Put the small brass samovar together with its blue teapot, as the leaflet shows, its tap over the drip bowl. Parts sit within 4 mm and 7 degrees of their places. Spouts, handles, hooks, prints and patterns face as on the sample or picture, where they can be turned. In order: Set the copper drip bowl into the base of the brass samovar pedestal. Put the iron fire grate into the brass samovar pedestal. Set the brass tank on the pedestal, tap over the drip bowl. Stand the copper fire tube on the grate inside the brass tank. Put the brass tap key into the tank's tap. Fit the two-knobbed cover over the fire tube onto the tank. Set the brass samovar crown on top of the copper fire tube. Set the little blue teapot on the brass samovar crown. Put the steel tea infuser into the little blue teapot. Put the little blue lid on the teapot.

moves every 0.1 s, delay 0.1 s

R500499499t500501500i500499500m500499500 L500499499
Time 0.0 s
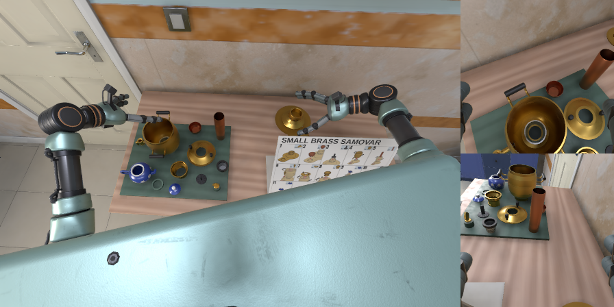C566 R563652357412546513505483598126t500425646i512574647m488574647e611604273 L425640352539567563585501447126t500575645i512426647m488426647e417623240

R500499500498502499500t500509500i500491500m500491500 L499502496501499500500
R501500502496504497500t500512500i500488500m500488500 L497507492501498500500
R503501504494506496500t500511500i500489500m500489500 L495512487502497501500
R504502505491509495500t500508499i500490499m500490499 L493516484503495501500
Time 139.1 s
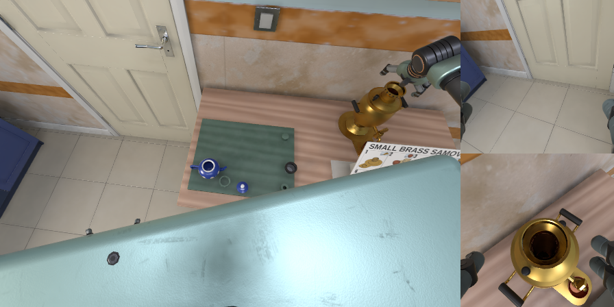C566 R649637380540581543573500432106t500438646i512561647m488561647e628579275 L398691263460541582591530530126t500575645i512426647m488426647e434603168

R492497497
R498499499
hold
hold
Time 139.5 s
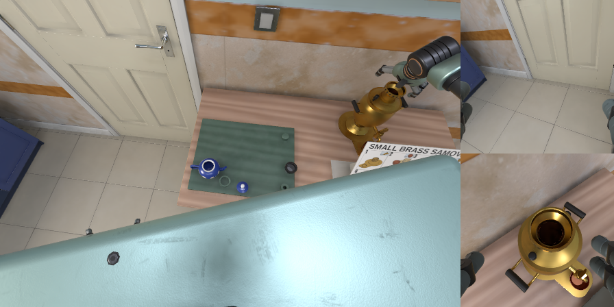C566 R643635378538581545576500435107t500437646i512561647m488561647e631574274 L398691263460542582591530530126t500575645i512426647m488426647e434603169

hold
B500500501
B498499509
B494497524
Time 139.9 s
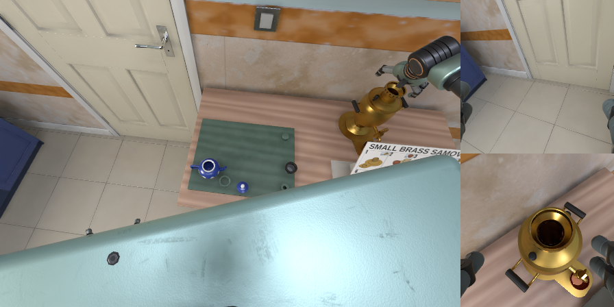C566 R643635378538581545576500435107t500437646i512561647m488561647e630574274 L398691263460541582591530530126t500575645i512426647m488426647e434603169

B490495541
B488493554
B486492563
B486492564
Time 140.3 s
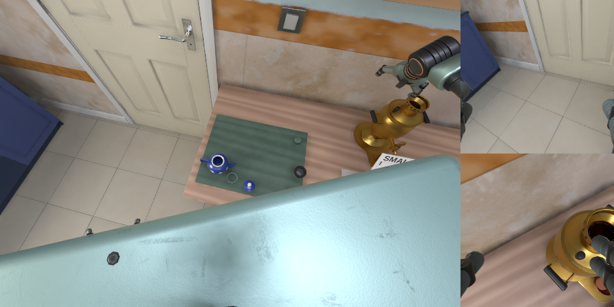C566 R643635378538581545576500435107t500437646i512561647m488561647e631573274 L399691262460542581591530530126t500575645i512426647m488426647e434603168

B486493561
B488493555
B491495543
B494497527
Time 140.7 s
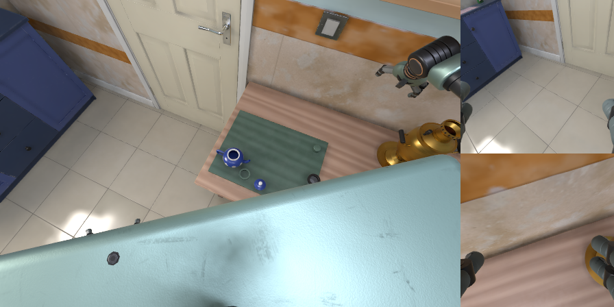C566 R643635378538581545576500434107t500437646i512561647m488561647e631574273 L398691263460541582591530530126t500575645i512426647m488426647e433603170

hold
hold
hold
hold
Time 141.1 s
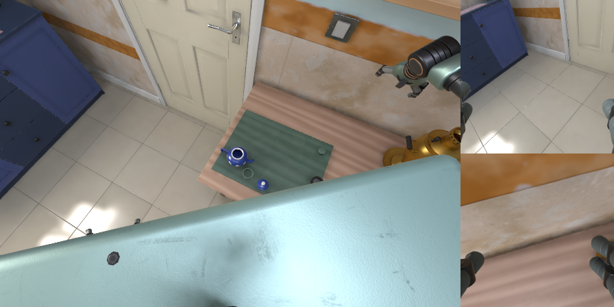C566 R643635378538581545576500434107t500437646i512561647m488561647e630574274 L398691263460541582591530530126t500575645i512426647m488426647e434603169

hold
hold
R491503499500496500500
R481508500500491500500
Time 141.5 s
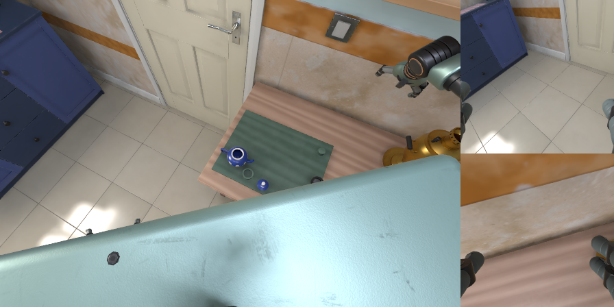C566 R643635378538581545576500435107t500437646i512561647m488561647e631574274 L398691263460542582591530530126t500575645i512426647m488426647e434603169

R472512500500487500500
R466515500500483500500
R462517500500481500500
R463516498500482500500
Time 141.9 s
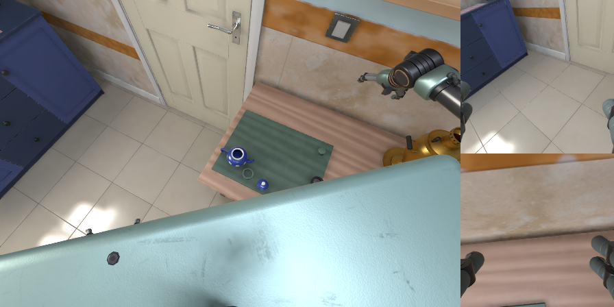C566 R630641378527581552588500453107t500437646i512561647m488561647e630577272 L398691263460542581591530530126t500575645i512426647m488426647e434603169

R461517497500481500500
R461516496500481500500
R461516495500481500500
R461516493501481500500
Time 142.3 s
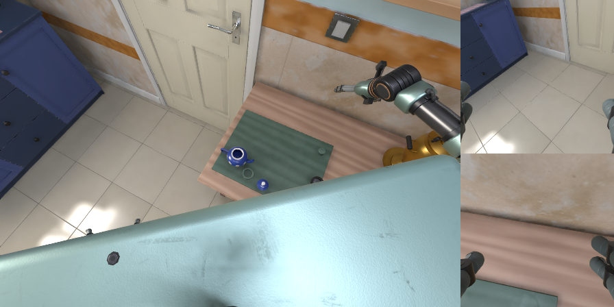C566 R613649377512581557598500480107t500437646i512561647m488561647e627585269 L398691263460542581591530530126t500575645i512426647m488426647e434603169

R460516492501481500500
R459516491501481500500
R459515490501481500500
R460515489501481500500
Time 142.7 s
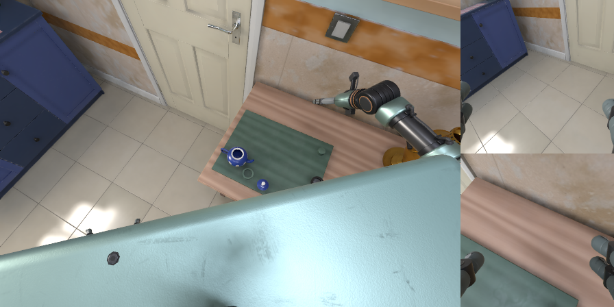C566 R597656374497580559600499505107t500437646i512561647m488561647e622595265 L398691263460542581591530530126t500575645i512426647m488426647e434603169

R458516487501481501500
R459515487502482501500
R458515486502481501500
R458515485501481501500
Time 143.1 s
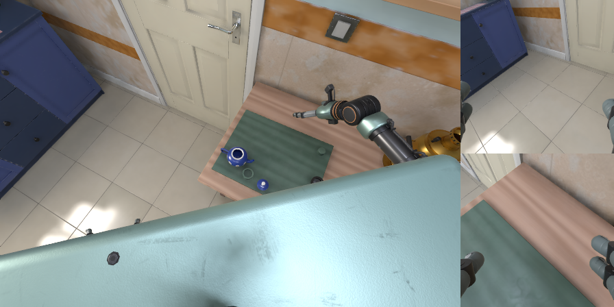C566 R576664368478579558593499536107t500437646i512561647m488561647e614604260 L398691263460542581591530530126t500575645i512426647m488426647e434603169

R457516484501481501500
R458515484502481501500
R457515483502480502500
R458515482502481502500
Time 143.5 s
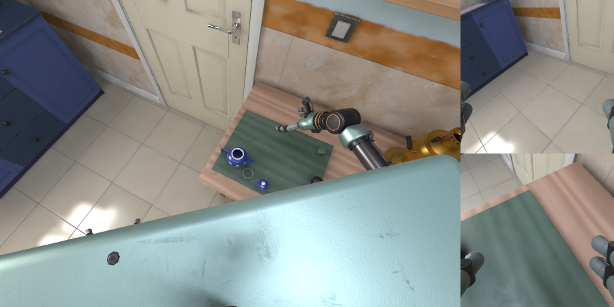C566 R557671361461577551579500561107t500437646i512561647m488561647e603614256 L399691263460542581591530530126t500575645i512426647m488426647e434603169

R458515482502481502500
R459515482501481502500
R459515481501481503500
R460515482502481503500
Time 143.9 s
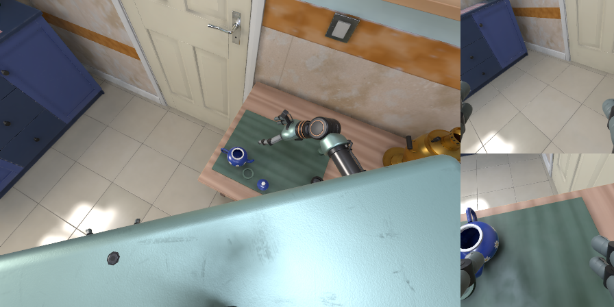C566 R538678353445574539558500582107t500437646i512561647m488561647e591621254 L399691263460542582591530530126t500575645i512426647m488426647e434603169

R462514482502481502500
R462514481501481503500
R463514481501482503500
R465513483501483503500
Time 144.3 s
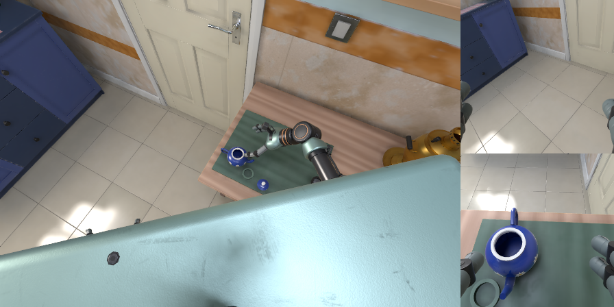C566 R521684344433571523533500594107t500437646i512561647m488561647e578626255 L399691263460542582591530530126t500575645i512426647m488426647e434603169

R471510486500486502500
R480507490500490502500
R490504494
hold
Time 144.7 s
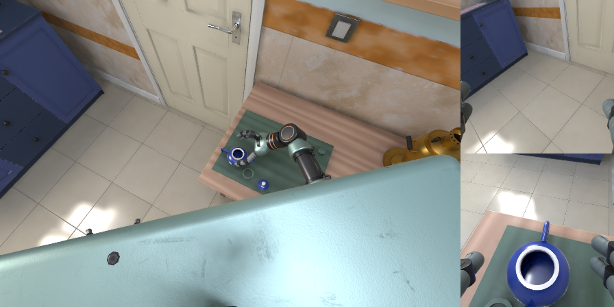C566 R510689338428568511515500599107t500437646i512561647m488561647e568627257 L399691263460542581591530530126t500575645i512426647m488426647e435603169

hold
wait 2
R501500500
hold
R501500501
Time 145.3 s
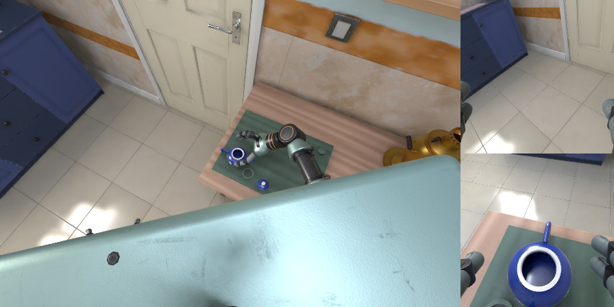C566 R509689338428568511515500599107t500437646i512561647m488561647e567627257 L399691263460542582591530530126t500575645i512426647m488426647e434603169

hold
hold
hold
R501509499500499500500
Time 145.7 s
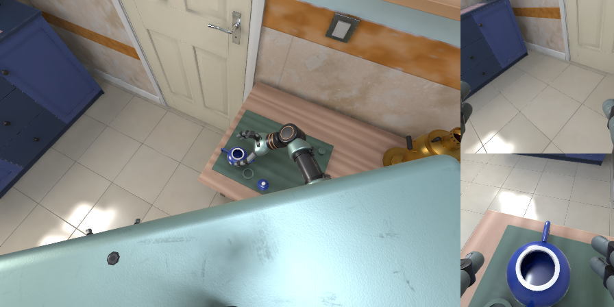C566 R510689339428568511515500599107t500437646i512561647m488561647e567627258 L399691263460542582591530530126t500575645i512426647m488426647e434603169

R501519498
R501523499
R501523500
R500521500
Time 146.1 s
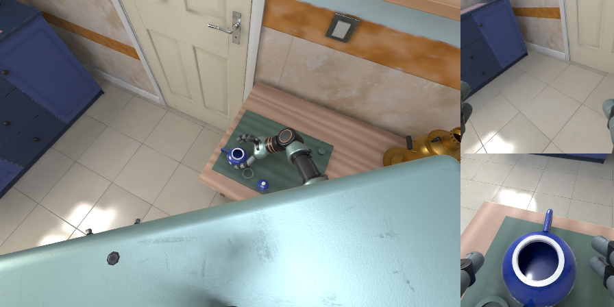C566 R510696338427568510514500599107t500437646i512561647m488561647e566627260 L399691263460542582591530530126t500575645i512426647m488426647e434603169

R500518499
R500513500
R501510500
R501506499
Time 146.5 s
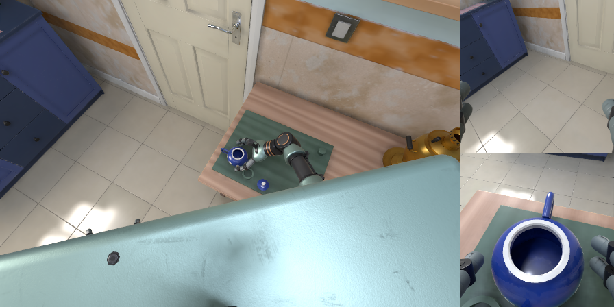C566 R510704338427568510514500599107t500437646i512561647m488561647e564627263 L399691263460542582591530530126t500575645i512426647m488426647e434603169

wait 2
Rt500505500i500497500m500497500
Rt500506500i500496500m500496500
Ri500496500
Ri500496500m500496500
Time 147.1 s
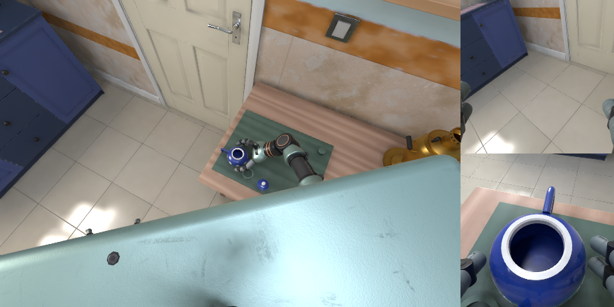C566 R510706338428568510514500599104t500440646i512560647m488560647e564627264 L399691263460542582591530530126t500575645i512426647m488426647e434603169

Ri500496500m500496500
Rt500501500i500496500m500496500
Rt500502500i500496500m500496500
Rt500503500i500496500m500496500
Rt500503500i500495500m500496500
Rt500503500i500495500m500496500
Rt500503500i500495500m500496500
Rt500503500i500500499m500495500
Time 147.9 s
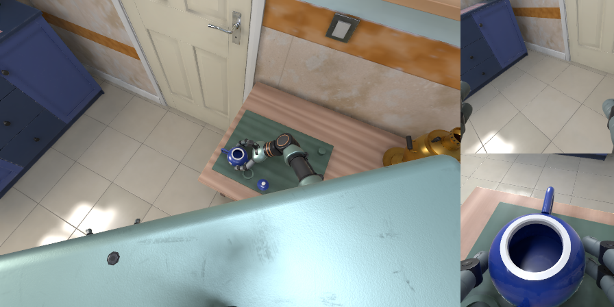C566 R510706338428568510514500599088t500446646i512551647m488551647e564627264 L399691263460542582591530530126t500575645i512426647m488426647e434603169

Rt500499500i500499500m500501500
Rt500506500i500495500m500496500
Rt500513500i500489500m500491500
Rt500519500i500486500m500486500
Ri500486500
Rt500519499i500484499m500485499
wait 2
R500493500
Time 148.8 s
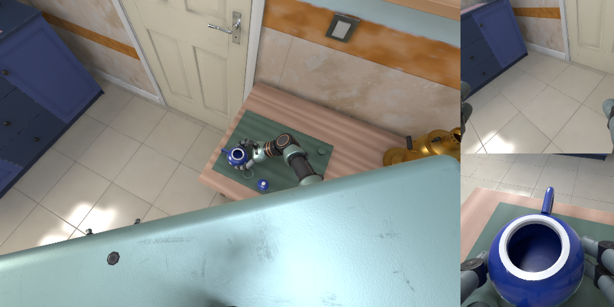C566 R510706338427568510514500599082t500449646i512548646m488548647e564627264 L399691263460542582591530530126t500575645i512426647m488426647e434603169

R501486500500501499500
R503482502501506500500
R505481505501511500500
R510479512500515500500
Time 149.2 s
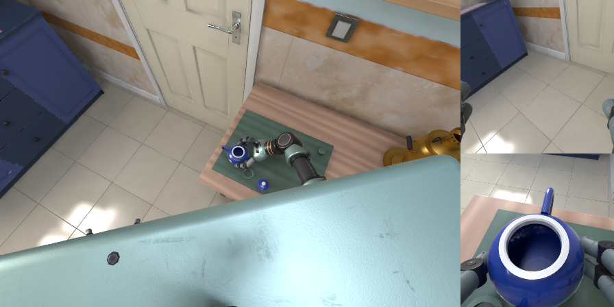C566 R511700339429569515520500598082t500448646i512548646m488547647e566627260 L399691263460542581591530530126t500575645i512426647m488426647e434603168

R516478518500518501500
R519478521500519501500
R520479522500518500500
R521479523500518500500
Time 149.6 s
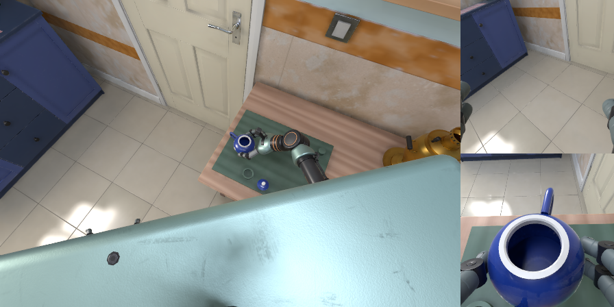C566 R518691348435568533545500589082t500448646i512548646m488547647e570627255 L399691263460542582591530530126t500575645i512426647m488426647e434603169

R521479521500518500500
R522479520501518500500
R522479520501518500500
R524479521500519500500
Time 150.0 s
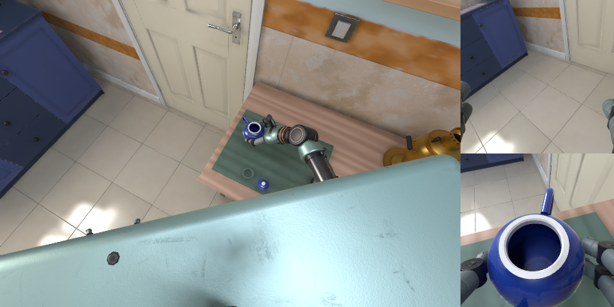C566 R528682358446568549567500574082t500448646i512548646m488547647e575626253 L399691263460542582591530530126t500575645i512426647m488426647e434603169

R525479522500519500500
R525480521500518500500
R526479521501518501500
R525481519500518500500
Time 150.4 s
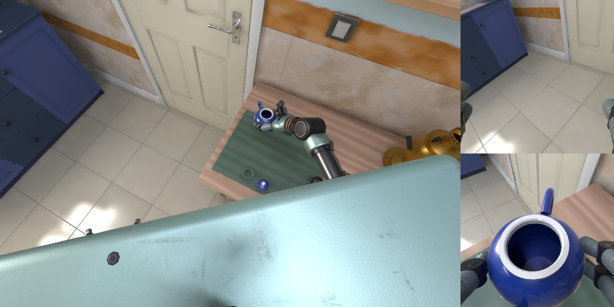C566 R539673368462568562585500552082t500448646i512548646m488547647e579625254 L399691263460542582591530530126t500575645i512426647m488426647e434603169

R523482518500517500500
R519485514501513500500
R514489509500509500500
R507494504500505500500
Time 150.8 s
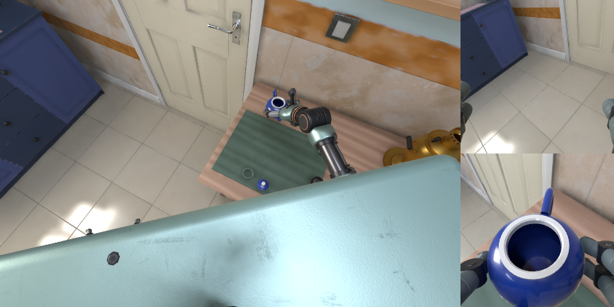C566 R549667375476568569595500532082t500448646i512548646m488547647e582624257 L399691263460542582591530530126t500575645i512426647m488426647e434603169

hold
hold
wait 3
R499499499
hold
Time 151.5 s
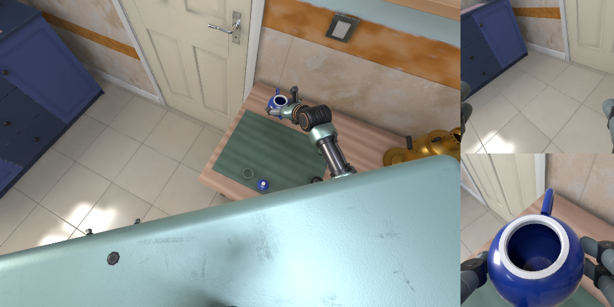C566 R550666376478568570596500529082t500448646i512548646m488547647e582624258 L399691263460542582591530530126t500575645i512426647m488426647e434603169

hold
hold
B501501497
B504503489
B508506476
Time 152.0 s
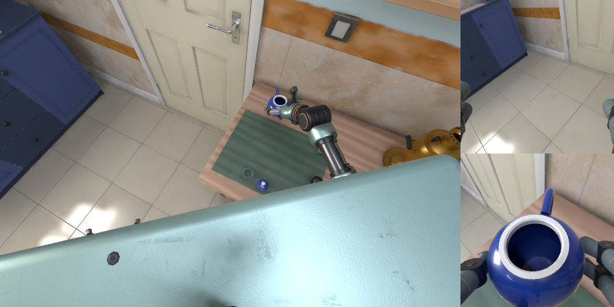C566 R549666376478568570596500529082t500448646i512548646m488547647e582624258 L399691263460542582591530530126t500575645i512426647m488426647e434603169

B512508464
B516511453
B519513444
B521515436
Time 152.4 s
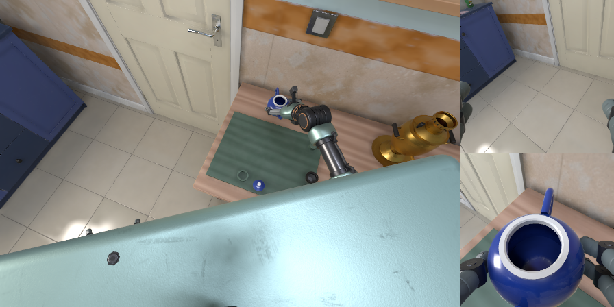C566 R549666376478568570596500529082t500448646i512548646m488547647e582624259 L398691263460541582591530530126t500575645i512426647m488426647e436603167

B523516430
B525516427
B525516425
B525517426
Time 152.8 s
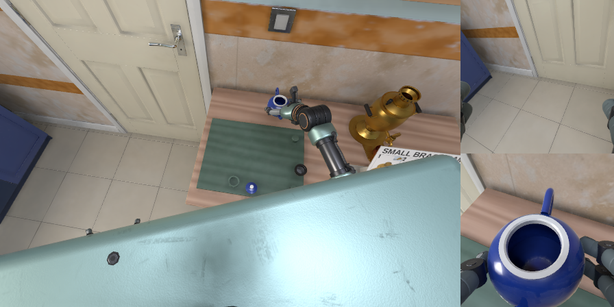C566 R549666376478568570596500530082t500448646i512548646m488547647e583624260 L399691263460541582591530530126t500575645i512426647m488426647e437603166

B524516428
B523515431
B521514438
B518513446
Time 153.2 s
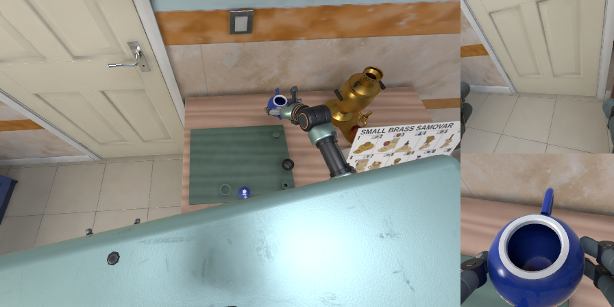C566 R550666376478568570596500530082t500448646i512548646m488547647e583624258 L399691263460542581591530530126t500575645i512426647m488426647e435603168

B514510456
B510507468
B506504481
B503502492
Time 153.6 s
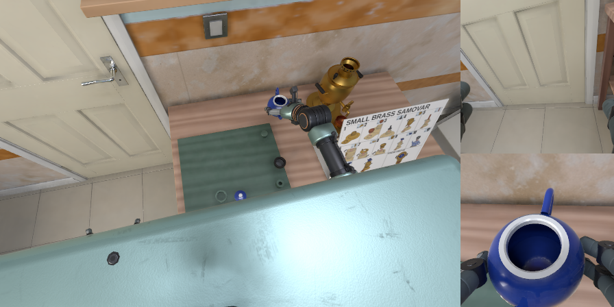C566 R550666376478568570596500530082t500448646i512548646m488547647e583624258 L399691262460542581591530530126t500575645i512426647m488426647e436603167

hold
hold
hold
hold
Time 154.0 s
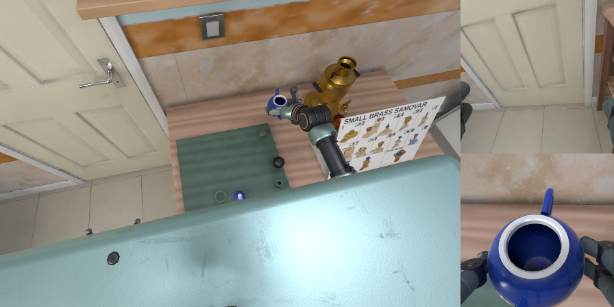C566 R549666376478568570596500529082t500448646i512548646m488547647e582624258 L398691263460542581591530530126t500575645i512426647m488426647e434603169

hold
R507494507500503500500
R515489516500507500500
R523484525500512500500
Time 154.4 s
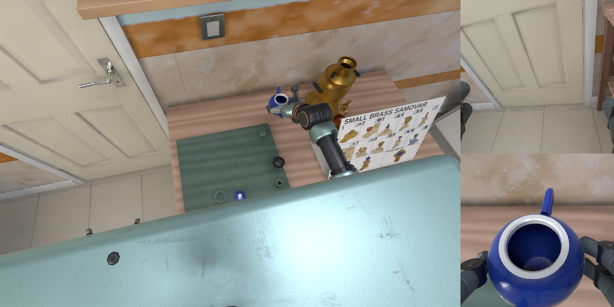C566 R552665378481568571596500526082t500448646i512548646m488547647e583624259 L399691263460542582591530530126t500575645i512426647m488426647e434603169

R528481531500515500500
R530478534501516500500
R532477535501517500500
R533476534501517500500
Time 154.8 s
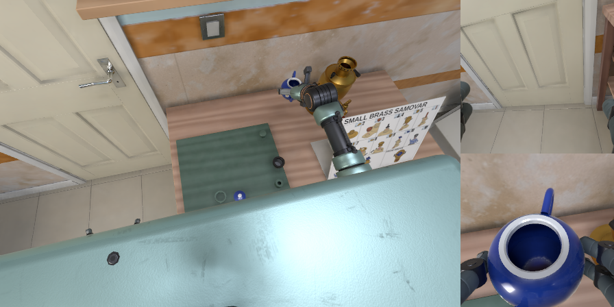C566 R564657392497568573600500504082t500448646i512548646m488547647e584622270 L399691263460542582591530530126t500575645i512426647m488426647e434603168

R533475532501517500500
R534474532501518500500
R534474531500518500500
R533475529500518500500
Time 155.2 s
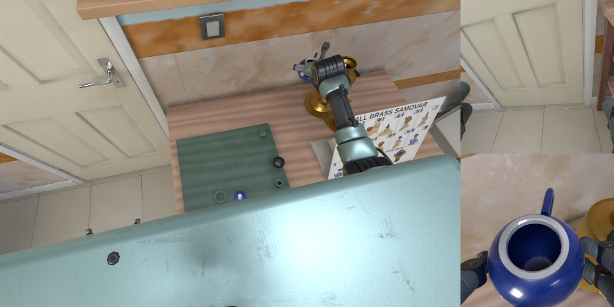C566 R579646407516567572598501478082t500448646i512548646m488547647e583617285 L399691263460542581591530530126t500575645i512426647m488426647e434603168

R534474528501518499500
R536476527501519499500
R538478525501519500500
R540481522501518500500
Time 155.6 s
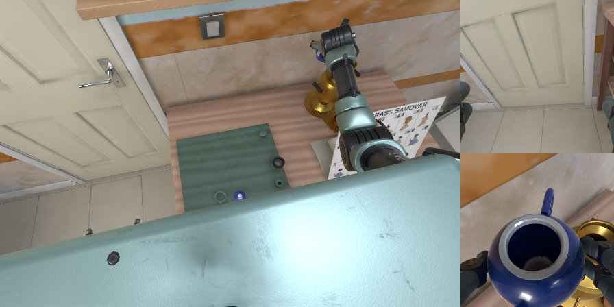C566 R596637420535567565588501452082t500448646i512548646m488547647e580608301 L399691262460542581591530530126t500575645i512426647m488426647e434603168

R542485518501518499500
R540489513500516499500
R535492509500513500500
R526493505501510500500
